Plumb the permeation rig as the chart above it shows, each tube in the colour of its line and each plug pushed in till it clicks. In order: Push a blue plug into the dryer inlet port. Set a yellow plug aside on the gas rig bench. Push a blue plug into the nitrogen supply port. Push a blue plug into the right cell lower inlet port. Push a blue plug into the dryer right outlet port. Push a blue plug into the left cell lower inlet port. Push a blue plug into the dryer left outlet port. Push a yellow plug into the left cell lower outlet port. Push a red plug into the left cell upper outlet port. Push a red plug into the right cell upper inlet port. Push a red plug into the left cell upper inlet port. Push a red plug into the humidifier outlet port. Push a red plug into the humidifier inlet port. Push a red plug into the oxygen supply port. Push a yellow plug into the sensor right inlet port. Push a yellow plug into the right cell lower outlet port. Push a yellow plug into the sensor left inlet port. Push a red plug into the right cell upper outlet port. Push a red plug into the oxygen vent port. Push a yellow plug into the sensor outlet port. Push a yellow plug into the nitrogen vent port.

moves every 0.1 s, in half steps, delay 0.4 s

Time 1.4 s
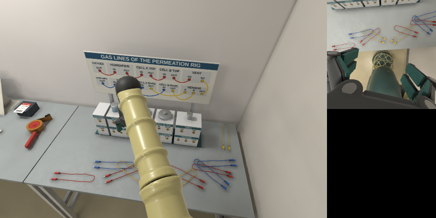C543 R475648370500600500587500451112e511610256

hold
R500498500
R500492500e500492500
R500486500e500484500
R500478500e500478500
R498472499e500472500
R500466500e500464500
R500460500e500460500
R498454499e499460502
R500448500e499460502
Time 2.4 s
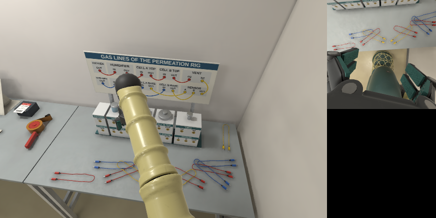C543 R475646370500600500587500451112e511607257

R500454500e499460502
R500458500e499460502
R500460500e500460500
R500458500e500460500
R498462499e500460500
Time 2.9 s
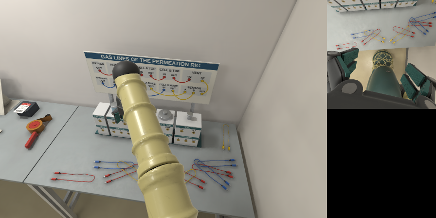C543 R475633370500600500587500451112e511597257

R498462499e500460500
R500462500e500460500
R500458500e500460500
R500460500e500458500
R500460500e500460500
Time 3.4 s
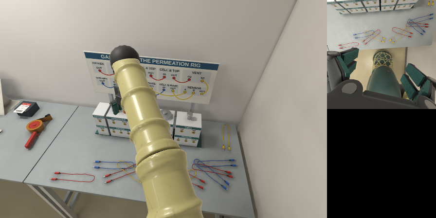C543 R475622370500600500587500450112e511586257

R499458502e500460500
R499460502e500458500
R500458500e500458500
R498458499e500460500
R498460499e500460500
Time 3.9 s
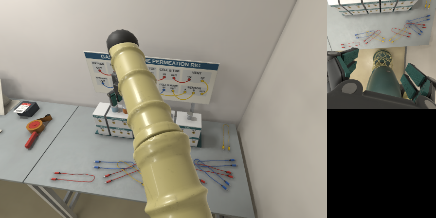C543 R475611370500600500587500451112e511574257

R500462500e500460500
R500462500e500460500
R500462500e500460500
R500458500e500458500
R500456500e500458500
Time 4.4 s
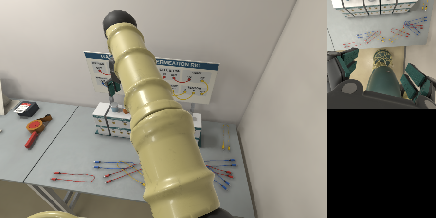C543 R475599370500600500587500450112e511563257

R500460500e500458500
R500460500e500458500
R498460499e500458500
R498456499e500458500
R500456500e500458500
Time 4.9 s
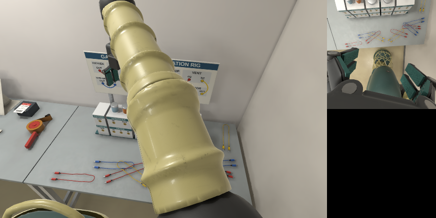C543 R475588370500600500587500451112e511552257

R500458500e500460500
R500462500e500460500
R500460500e500460500
R500458500e500460500
R500460500e500460500
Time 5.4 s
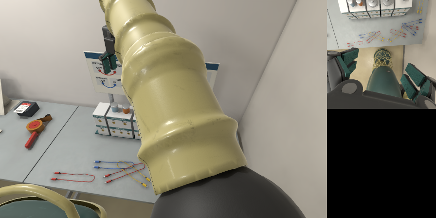C543 R475577370500600500587500451112e511540257

R498462499e500460500
R499462502e500460500
R500466500e503460500
R500474500e503462500
R500482500e501474498
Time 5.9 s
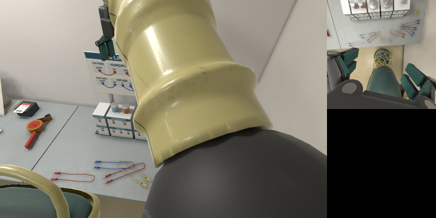C543 R475567370500600500587500451112e511529257

R500490500e500488500
hold
hold
hold
B500500504
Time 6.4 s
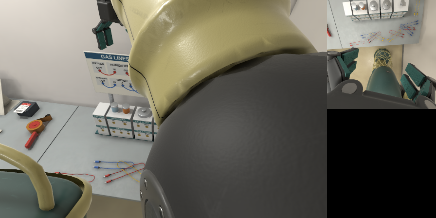C543 R475558370500600500587500450112e512519256

B500500512
B500500523
R496500502 B500500534
B500500544
B500500553
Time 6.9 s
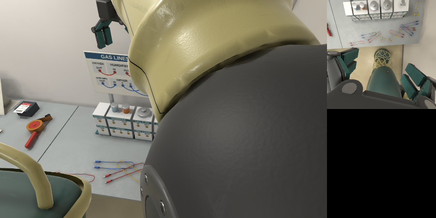C543 R474557370500600500587500451112e511519257

R496498499 B500500561
B500500567
B500500573
R497500500 B500500576
B500500578
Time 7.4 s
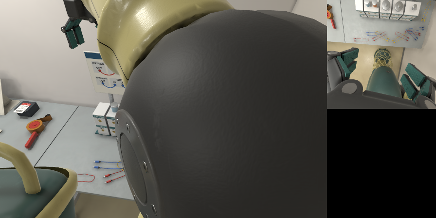C543 R455557372500600500593500464112e508519265

B500500578
B500500576
B500500574
B500500569
B500500564
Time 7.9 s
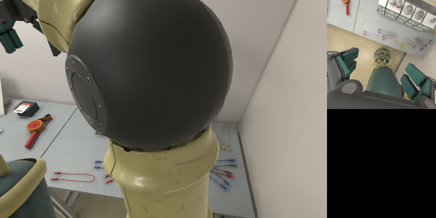C543 R413557366500600500600500494112e498519279

B500500556
B500500546
R503500500 B500500537
R504500501 B500500527
B500500516
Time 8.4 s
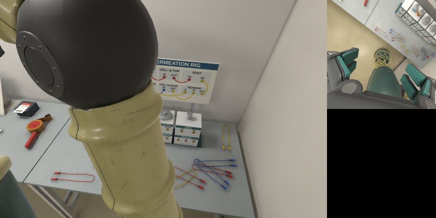C543 R383557353501600500598499518112e484519290

R503498502
hold
hold
hold
hold
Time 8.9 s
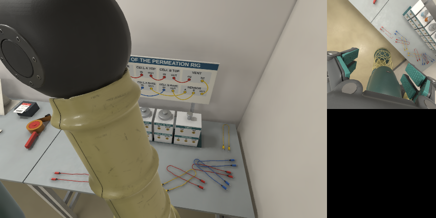C543 R369557343501600500595499530112e477519294

R502512504500498500460e512502521
R506528509500494500460e526506549
R513552519500490500460e541514580
R519572529500488500460e552524608
R521592535500484500460e556534623
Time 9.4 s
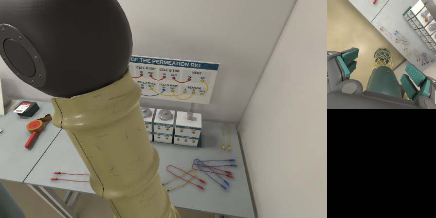C543 R369557344500600500595500530112e478519294

R522606538500480503467e548534600
R522612538500480503500e536528566
R524612535500480500500e528524556
R523608537500480500500e522524554
R522612541500480500500e520528554
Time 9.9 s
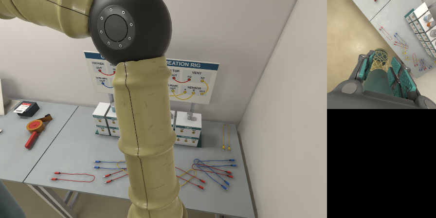C543 R373574349501600500592499540045e489524317

R524614542502478501500e517530555
R523612539502478501500e515532553
R523610539502480501500e512534554
R523614539502480501500e508538556
R522612541500480500500e507540555
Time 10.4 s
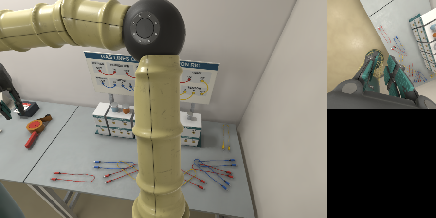C543 R380608361500600500581500559026e497532334

R522614541500480500500e498534543
R522612541502480501500e494530538
R523612539502480501500e497538545
R522610538502480501500e498546550
R522614541502480501500e495550554
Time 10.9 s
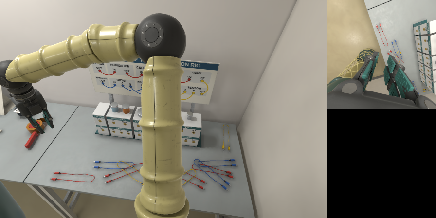C543 R386637371499600501569500572026e500542349

R522612544502480501500e495552554
R521610543502480501500e495554551
R522612541502478501500e493560550
R522612541502480501500e493560547
R521614543502480501500e492564548
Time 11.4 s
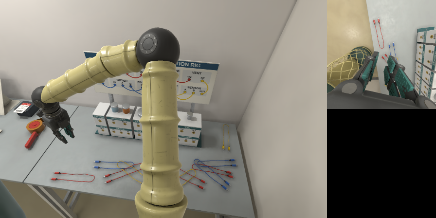C543 R393668382498600501554500584026e498554363

R520612544502480501500e490568547
R521610543502480501500e491568543
R522612541502480501500e492572541
R521610543502480501500e490574540
R520610544502480501500e492576538
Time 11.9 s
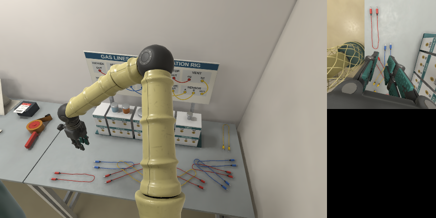C543 R399703395497600501534500594026e497571377

R518610543502482501500e494578535
R517604537502484501500e493576530
R515586531502486501500e493564522
R511564523502490501500e494546515
R505540514502494501500e493530510
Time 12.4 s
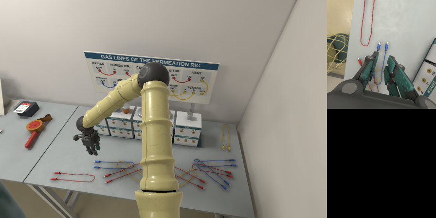C543 R405734406497600500515501599026e495592389

R501522506e496516505
R500508503503500500500e497502500
R500502500
hold
hold
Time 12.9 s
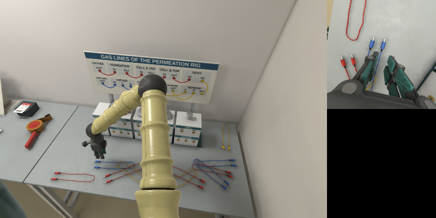C543 R408753412496600499505501600026e493608395

hold
hold
hold
R498498499
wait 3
R498508499
R497520498
R495536494
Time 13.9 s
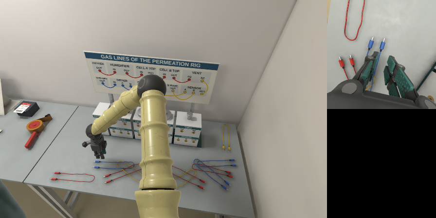C543 R408753412496600500505500600026e493608395

R493546492
R495548494e482534507
R496546495
R498538496
R498528499
R498520499
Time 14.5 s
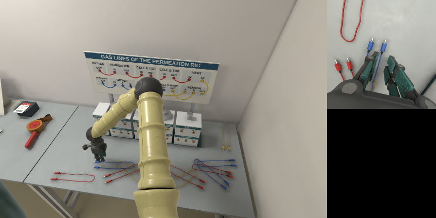C543 R407760411496600500505500600026e489612396

R498512499
R500504500
hold
R500500500500500500474
hold
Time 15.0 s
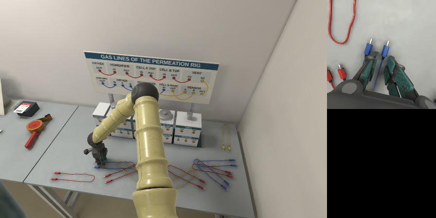C543 R407770410496600500505500600026e485619397

hold
hold
hold
hold
R500490500
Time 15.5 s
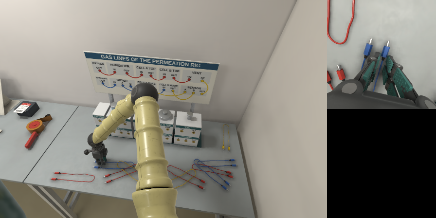C543 R407771410496600500505500600014e485620397

R500478500500502500500
R504466505500510500500e517478497
R507460510500522500500e518472496
R511464518500538500500e512470494
R513470527500554500500
R513478532499566502500
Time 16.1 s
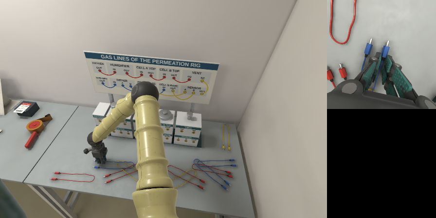C543 R407767411496600500507500600013e485618397

R514484535500570500500e495480494
R513488539498572499500e489484494
R510488540498572499500e485484494
R509488542500574500500e483484493
R508488543500572500500e482484491
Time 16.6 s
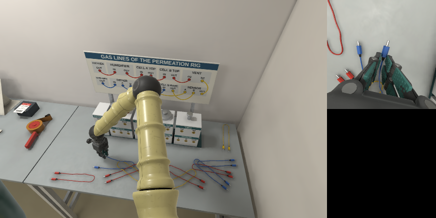C543 R410759418496600502551500586013e488610395

R508486546500572500500e480486493
R507488548500570500500e481492496
R508492550501560498500e484500498
R506496552501550498500
R506502549502534501500
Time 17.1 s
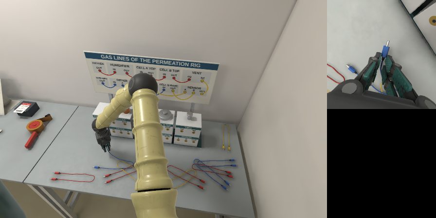C543 R413756429498600503594500533013e484606393

R505504544502518501500
R505504531500508500500
R503502520
R501502508
hold
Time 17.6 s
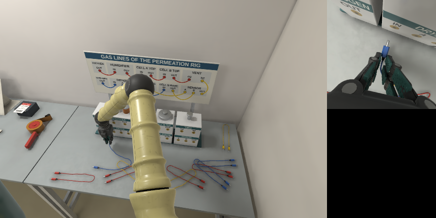C543 R415755443500600504599500487013e481607393

hold
hold
hold
R500498507497502500500
R501498513494504501500
R503498517
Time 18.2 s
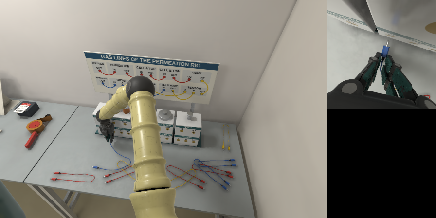C543 R416756447501600504599500485013e481610394

R502500514
R500500510506500499500
R500500507511500498500
R500500510510500500500
R502500514
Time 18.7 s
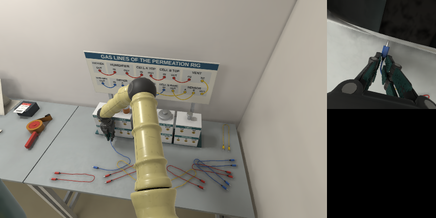C543 R417756449500600501599500483013e483612395

R503498520503500500500
R503498520e503508502
R501498518e504504501
Re498498499
R501498506
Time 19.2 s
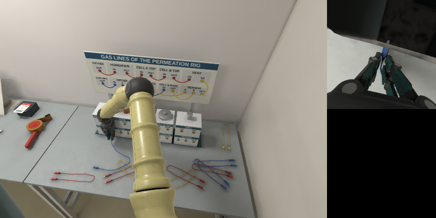C543 R417756451501600506599501483013e481611394

R500498497
hold
hold
hold
hold
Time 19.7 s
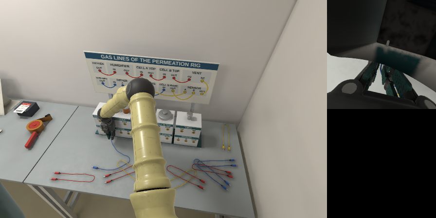C543 R417756453501600506599500483013e481612395

R500498497498502499514
R500498497498502499512
R500498497500500500500
hold
R500496497
R498490489
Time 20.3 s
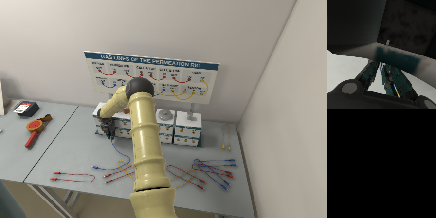C543 R417756452501600506598500483020e480612394

R499482474500504500500e505476494
R505474459500510500500
R518476441500524500500
R531482431499538502500
R549492424497554500500
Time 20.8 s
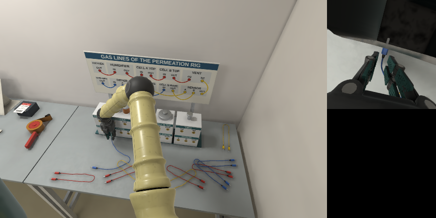C543 R417755451501600506598500482026e480610394

R561502423496566499500e485444474
R569508424496570502500e486454475
R573512425496574502500e482456474
R575510426497574500500e479462475
R576508427497574500500e479466477
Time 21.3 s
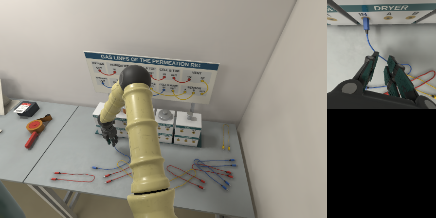C543 R425750433502600505586501450026e478594388

R577510430496572502500e484472481
R580510432496572502500e491478486
R583510432499572502500e498482489
R585510428499572502500e506486492
R584510430499570502500e516494499
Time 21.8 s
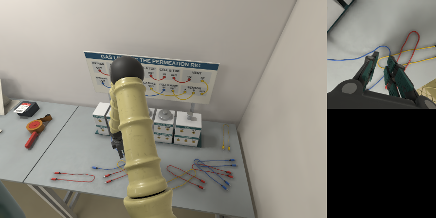C543 R445753412502600502533501406026e472582381

R583510434499568502500
R575514441499560502500
R558516455500546500500
R538516468498530499500
R517512483498514499500
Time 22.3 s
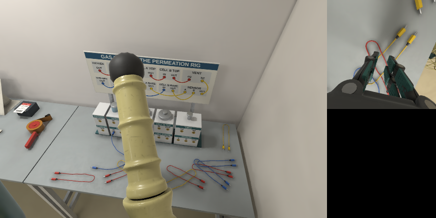C543 R468755393500600500466500406026e473578378

R505508494500506500500
R501504498
hold
hold
hold
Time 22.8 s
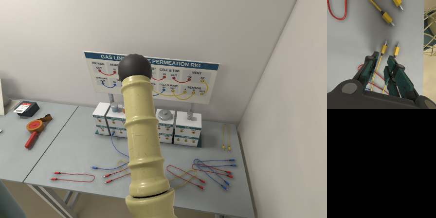C543 R479759384500600500438500422026e479581381

hold
R499508502
R499518502
R500530500
R502538501
R502538501
R500532500
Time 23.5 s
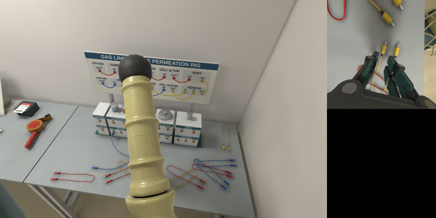C543 R480760384500600500438500422026e479582382

R500520497
R500512497
hold
R500506500500502500490
R500506500500502500490
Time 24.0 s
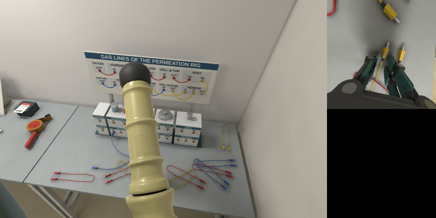C543 R480770385499600500438500422026e478591386

R500506500500500500490
R500506500500500500484
hold
hold
hold
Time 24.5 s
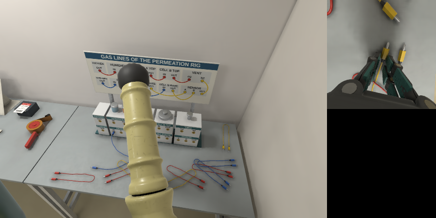C543 R480770384500600500437500422016e476592387

hold
R502500504502498501500
R504492508502492501500
R512484521500482500500
R520478537500470500500
R524478555500458500500
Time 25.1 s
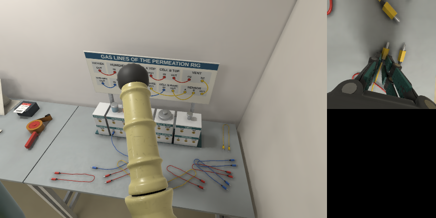C543 R480770384501600500437500422013e476592387

R525480571500446500500
R516484579500440500500
R504488582500436500500
R486488584501436498500
R471488583503436500500
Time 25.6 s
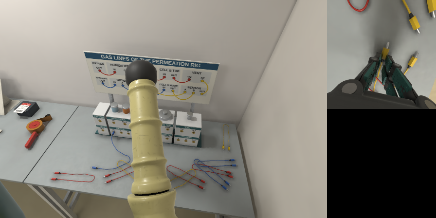C543 R485766394500600500461500408013e484588386

R454486573503436500500
R444484563502436501500
R432480552500436500500
R422478542500438500500e512514507
R416474533502438501500e505512506
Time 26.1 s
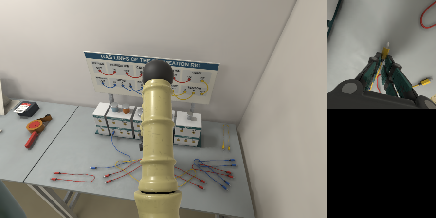C543 R482763417500600500521500402013e498589387

R415474524502438501500e501512506
R412474515502436501500e496512505
R412474505502436501500e489512504
R410472501500436500500e486510505
R410474501500436500500e484514505
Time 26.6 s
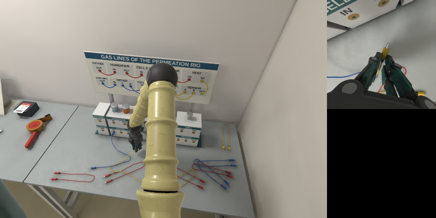C543 R462757429500600500573500432013e502592389

R411482496502436501500e480520507
R412492492502438501500e476526509
R412502488500438500500
R413512483500436500500
R413520480500436500500
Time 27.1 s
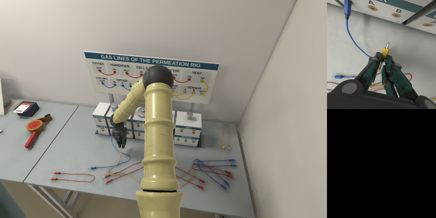C543 R438750431500600500599500487013e499595390

R413522480502438501500e457546511
R414526479502436501500e457552511
R415530480502436501500e454552508
R413534480502436501500
R415538480500438500500
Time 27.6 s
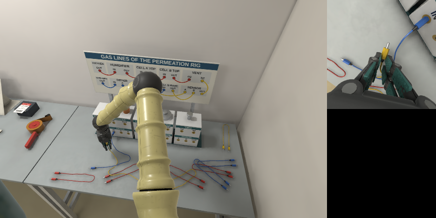C543 R413753427501600500589499546013e488604393

R423538480500444500500
R435538484502452501500e457556501
R453534490502464501500
R469530492502476501500
R485520497502490501500
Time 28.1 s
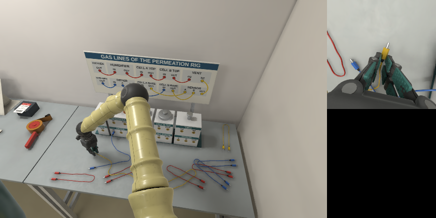C543 R390762422501600500547500588013e475619395

R497510498499496502516
R498504499
R500502500500500500500
R500500500
R500494500500500500514
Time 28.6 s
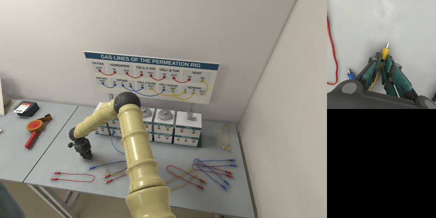C543 R380770420500600500524500597013e466630395

R501478498
R501458498
R500448500
R500450500e513470499
R500470500e512486501
